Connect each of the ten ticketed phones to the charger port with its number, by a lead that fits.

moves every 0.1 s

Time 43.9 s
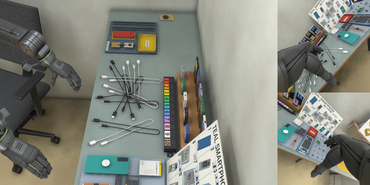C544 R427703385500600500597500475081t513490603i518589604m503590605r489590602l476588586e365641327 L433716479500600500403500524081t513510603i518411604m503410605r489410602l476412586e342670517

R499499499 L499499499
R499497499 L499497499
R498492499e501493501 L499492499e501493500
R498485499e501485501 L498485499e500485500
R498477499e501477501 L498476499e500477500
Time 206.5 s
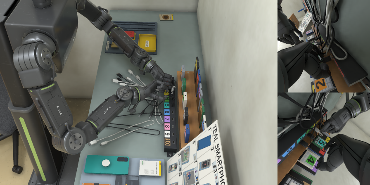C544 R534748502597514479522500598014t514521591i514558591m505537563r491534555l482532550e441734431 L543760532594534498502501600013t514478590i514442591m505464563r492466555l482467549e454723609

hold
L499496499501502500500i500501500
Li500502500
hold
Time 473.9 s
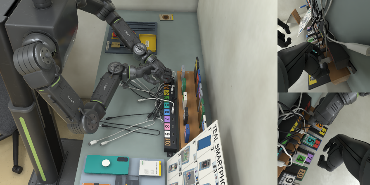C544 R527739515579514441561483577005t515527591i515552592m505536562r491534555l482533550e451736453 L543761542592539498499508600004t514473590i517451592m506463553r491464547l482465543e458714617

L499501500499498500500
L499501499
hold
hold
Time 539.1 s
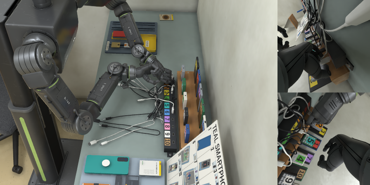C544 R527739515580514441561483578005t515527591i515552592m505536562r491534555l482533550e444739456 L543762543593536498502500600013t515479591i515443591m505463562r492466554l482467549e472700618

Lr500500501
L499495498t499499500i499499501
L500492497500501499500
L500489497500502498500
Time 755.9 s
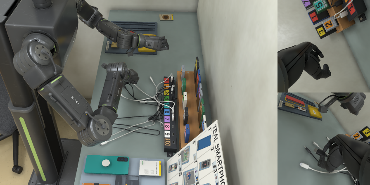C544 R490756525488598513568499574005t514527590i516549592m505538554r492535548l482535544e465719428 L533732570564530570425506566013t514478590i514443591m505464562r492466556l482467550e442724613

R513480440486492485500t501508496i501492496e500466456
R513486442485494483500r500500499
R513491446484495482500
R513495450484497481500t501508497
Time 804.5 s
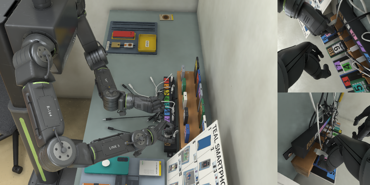C544 R539757453590542496504500600004t515527590i515549592m505537555r492535549l482534545e442705397 L526739482584514552446517583013t514478590i514443591m505464562r492466556l482467550e453738550

hold
Re505494498
hold
Re507492497
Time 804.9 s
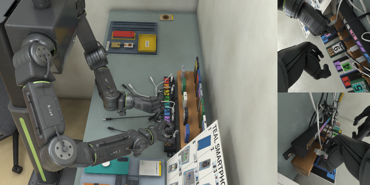C544 R539757453591542496504500600004t515527590i515549592m505537555r492535549l482534545e443704396 L526739482584514552446517583013t514478590i514443591m505464562r492466556l482467550e453738550

hold
hold
hold
hold
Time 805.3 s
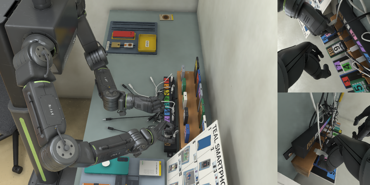C544 R539757453591542496504500600004t515527590i515549592m505537555r492535549l482534545e444702396 L526739482584514552446517583013t514478590i514443591m505464562r492466556l482467550e453738550

hold
R499501501501500498500
R499502501502501497500
R500504502503501496500
R500504502503501496500
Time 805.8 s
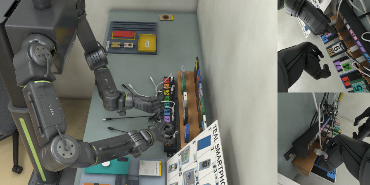C544 R539757453591541496505499600004t515527590i515549592m505537555r492535549l482534545e444703396 L526739482584514552446517583013t514478590i514443591m505464562r492466556l482467550e453738550

R500505502503501496500
R499505502502501497500
R499504501
R499502501
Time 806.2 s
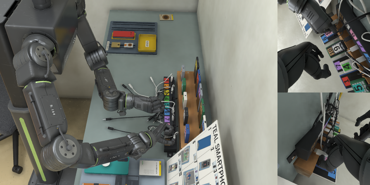C544 R539759453593537496506495600004t515527590i515549592m505537555r492535549l482534545e444704397 L526739482584514552446517583013t514478590i514443591m505464562r492466556l482467550e453738550

hold
hold
R499500501501500500500
R499501501
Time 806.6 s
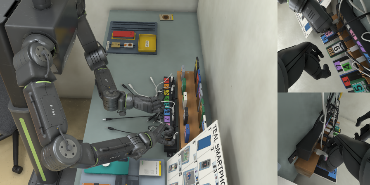C544 R539760453593537496506495600004t515527590i515549592m505537555r492535549l482534545e444704397 L526739482584514552446517583013t514478590i514443591m505464562r492466556l482467550e453738550

hold
R499502501
R499502501
R499502501
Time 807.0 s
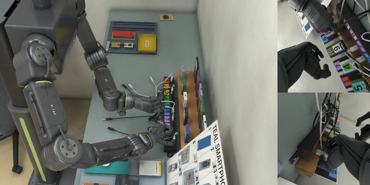C544 R539760453593537497506494600004t515527590i515549592m505537555r492535549l482534545e445704397 L526739482584514552446517583013t514478590i514443591m505464562r492466556l482467550e453738550

R499502501
Ri501495498
Rt501505498
Rt501506498i501494497m500500499r500501499l500501499
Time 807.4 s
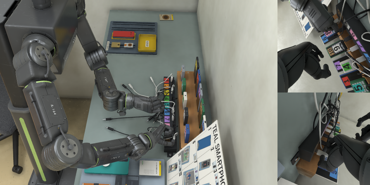C544 R539761453593537497506494600004t514527590i516550592m505537555r492535549l482534545e445704397 L526739482584514552446517583013t514478590i514443591m505464562r492466556l482467550e454738550

Rt501507497i501493496m500500498r500501498
Rt501508497i501492496
Ri501491496l500500499
hold
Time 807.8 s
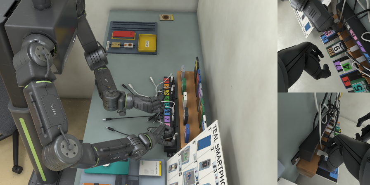C544 R539761453593537497506494600004t514527590i515549592m505537553r492536548l482535544e445704397 L526739482584514552446517583013t514478590i514443591m505464562r492466556l482467550e454738550

Rt502509496
Rt502516492i503485491m500500501
R499499501500499499500t504525484i505478482r500500501l500500501
R499500501500498499500t505529479i507474477
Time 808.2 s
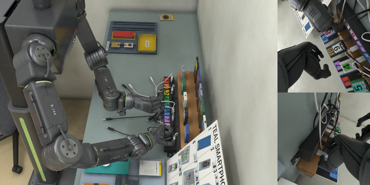C544 R539761453593537497506494600004t514527591i515549592m505537554r492536547l482535543e445704397 L526739482584514552446517583013t514478590i514443591m505464562r492466556l482467550e454738550

R500501500500497500500t505529478i506474476m500500499r499500500l501500500
R500502501500499500500t505528480i506475478r500500499l500500499
R500503501500503500500t505528479i506474477
R499505500500505500500t506528477i507473475
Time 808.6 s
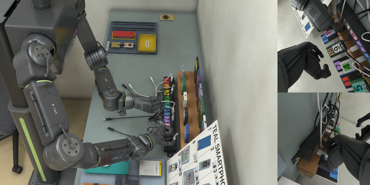C544 R539761453593536498504494600003t514528591i515550593m505537553r492536547l481535543e446703397 L526739482584514552446517583013t514478590i514443591m505464562r492466556l482467550e454738550

R498505500500503500500t506529477m500501500
R498506499
R498507499
R499507500
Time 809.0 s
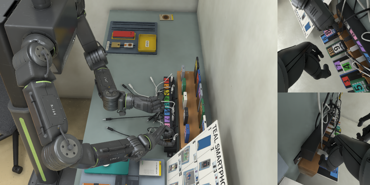C544 R539762452593536496507494600003t513530591i515551593m505538553r492536547l481535543e445705398 L526739482584514552446517583013t514478590i514443591m505464562r492466556l482467550e454738550

hold
hold
hold
R499501501
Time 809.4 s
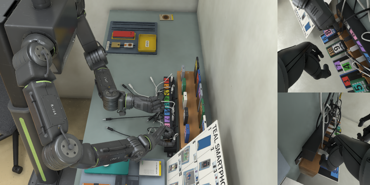C544 R539762452593536496507494600002t512531590i515552593m505538553r492536547l481535543e445705398 L526739482584514552446517583013t514478590i514443591m505464562r492466556l482467550e454738550

R499499501t507526478
Rt506520485i506476483m500499502r500500501l501500501
Rt503508495i502489494m500498506r500499505l501499503
Rt502497499i500500498m500500506l501497505
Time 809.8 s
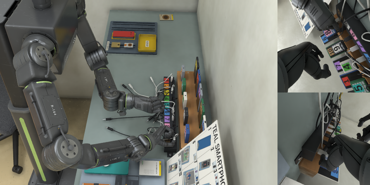C544 R539762452593536496507494600002t513530591i515551593m505537555r492535549l482535544e445705398 L526739482584514552446517583013t514478590i514443591m505464562r492466556l482467550e454738550

Rt502496500i500502499m500499507r500498506l501498506
R499499501i500502499m500500504r500499504l500499504
Rt501497501
R500494502498499499500t500499500m500500501
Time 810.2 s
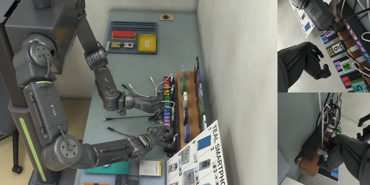C544 R539762452593536496507494600006t515526591i515553591m505536561r492534555l482532549e445705398 L526739482584514552446517583013t514478590i514443591m505464562r492466556l482467550e454738550

R500491503496498499500r500500501l500500501
R500488503495498498500t500501500
R500489502495498498500
R500492501
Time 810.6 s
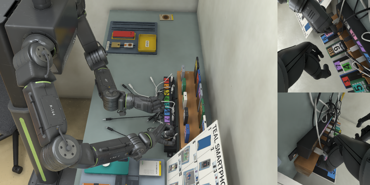C544 R540759453594535496505499600006t515526591i515553591m505536562r492534556l482532550e444704397 L526739482584514552446517583013t514478590i514443591m505464562r492466556l482467550e453738550

hold
hold
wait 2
Rt499504500i500496501
hold
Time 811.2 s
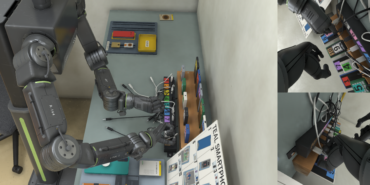C544 R540758453594534496504500600006t515526591i515553591m505536562r492534556l482532550e444704397 L526739482584514552446517583013t514478590i514443591m505464562r492466556l482467550e453738550

Rt500504500i501495500
Rt500503500i501494500
Ri501494500
Rt500503500i500495500
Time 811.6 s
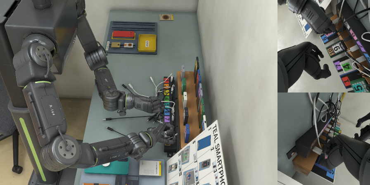C544 R540758453594534496504500600000t514531591i516546593m505536562r492534556l482532550e444704397 L526739482584514552446517583013t514478590i514443591m505464562r492466556l482467550e453738550

Rt501503498i501495497
Rt502514491i503486490m500500498r500500498l501501498
Rt504521484i505480483m500500497l501500498
Rt503517489i504484488r500500497
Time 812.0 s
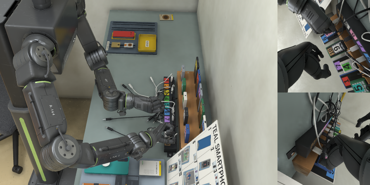C544 R540758453594534496504500600000t515532590i516544592m505536561r492534555l482533549e444704397 L526739482584514552446517583013t514478590i514443591m505464562r492466556l482467550e453738550

R499501501t502513492i503487491m500500497l500500498
R498502501m500500497r500500498
R498504501t502515491i503486490r500500498l501500498
R498505500t503517488i504483487m500500497r500500498l501500498
R498507500t504520486i505481485r500500498
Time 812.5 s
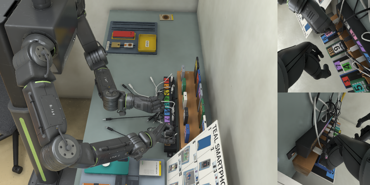C544 R540758453594534496504500600000t514533590i516544592m505536557r492534551l483533547e444704397 L526739482584514552446517583013t514478590i514443591m505464562r492466556l482467550e454738550

R498508499t504522484i505479482m500500498r500500498l500500498
R498510498t505524481i506477479m500501498r500500498
R499509498t506526478i507475476
R498508498r500501498l500501499
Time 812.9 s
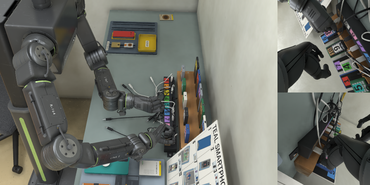C544 R540759453594533496504499600000t514534590i516545592m505537554r492533549l483533544e445704397 L526739482584514552446517583013t514478590i514443591m505464562r492466556l482467550e454738550

R498508498i507475475m500501499
Ri507474475
hold
Rt506525478r499501499l500501499 L500500500
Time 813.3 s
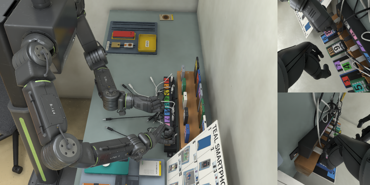C544 R540760452594533496504499600000t514535590i516546592m505538553r492534548l482534544e445704397 L526739482584514552446517583013t514478590i514443591m505464562r492466556l482467550e454738550

hold
hold
R498505499
R499502500
R499499501
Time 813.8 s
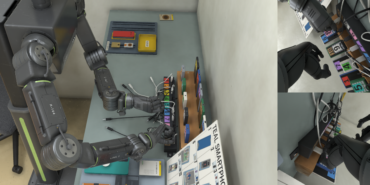C544 R540760452594534496504500600000t513536590i515546592m505538553r491535547l482535543e445704397 L526739482584514552446517583013t514478590i514443591m505464562r492466556l482467550e454738550

R499497502
R499496502
Rr500501500
Rt504517485i505480483m500499502r500500501l500500501
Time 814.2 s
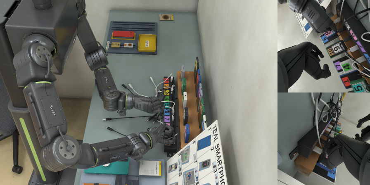C544 R540759452594534496504500600000t514535590i516546592m505538553r491535547l482535543e444704397 L526739482584514552446517583013t514478590i514443591m505464562r492466556l482467550e453738550

Rt501501496i501496495m500498506r500499503l501499505
Rt500489501i499510499m500500507r500498507l500499504
Rt500486501i499513500m500500508r500499505l501498506
Rt499485502i498514501
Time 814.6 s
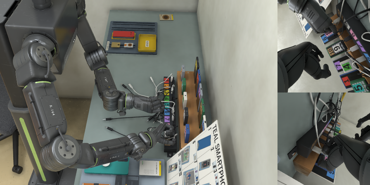C544 R540759452594534496504500600009t514525591i515555591m506537561r492534553l482533548e444704397 L526739482584514552446517583013t514478590i514443591m505464562r492466556l482467550e453738550

Rt500493500i499506501r500500502l500499502
Rt500499500i500501500l500500501
R499499501i500498500r500500502
R494497501t500501500
R487495502e489499496
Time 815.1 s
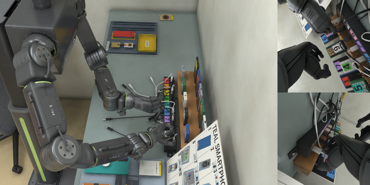C544 R539759452594534496504500600014t514521591i514558592m506537563r492534555l482533550e444704397 L526739482584514552446517583013t514478590i514443591m505464562r492466556l482467550e453738550

R478492502e480501494
R474491503e474502493
R478492502e479502495
Re488501497
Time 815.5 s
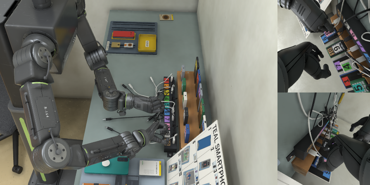C544 R533757453594534496504500600014t514521591i514557592m506537563r492534555l482533550e436705395 L526739482584514552446517583013t514478590i514443591m505464562r492466556l482467550e453738550

hold
hold
hold
hold
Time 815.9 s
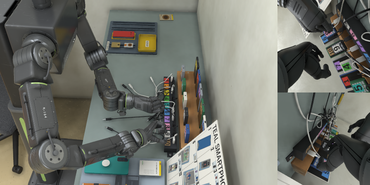C544 R532756453594534496504500600014t514521591i514557592m506537563r492534555l482533550e435705395 L526739482584514552446517583013t514478590i514443591m505464562r492466556l482467550e453738550

R495496501500499504500t500501500 L497499508500506503500
R491493502500497509500i500499500 L495499516501511506500i500501500
R487489503499495514500t500504498i501495498m500500499r500500499l500500499 L493498525502516509500
R483487505499493517500t500501500i500499500m500499500r500500501l501500500 L491497530502519510500
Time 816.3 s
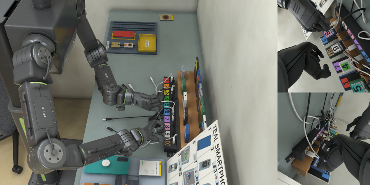C544 R530755453592539498503500600012t514522591i514557591m506537563r492534555l482533550e435701393 L525739484587517546452515586012t514478590i514443591m505464562r492466556l482467550e453739558

R481486507499493520500t501505498i501495498m500500499r500500499l500500499e520452486 L491497531503520511500t500499500
R479487507499492521500t500499501i500502501m499500500r500500501l500500501e515460489 L491496531503521511500t500500501
R478490510498490521500 L491496531503521512500t500499500
R477492515498488520500m500500501 L491496532502521512500
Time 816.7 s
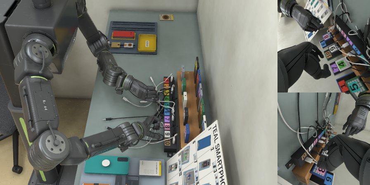C544 R523752454580560504493502600009t514524590i515555591m505537562r492534556l482533550e440689389 L522739495593529523474506596012t514478591i514444591m505464562r492466556l482467550e455738577

R478494521497487519500 L490497534502521513500
R479496524497486519500 L490498537502520513500
R481500526496486518500 L489500542502519514500
R483502528496485518500 L488502546502518516500
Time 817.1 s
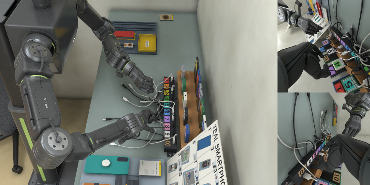C544 R516751462564576513478502597011t514523591i515556591m505537563r492534556l482533551e443687389 L519739505591542503496501600011t514477590i514444591m505464562r492466556l482467550e459728598

R485505529495484517500 L486505553502515518500
R488508530495484516500 L484508559503512519500
R492512531495483515500 L483511564503509519500
R497515532494483514500 L482513565503507519500
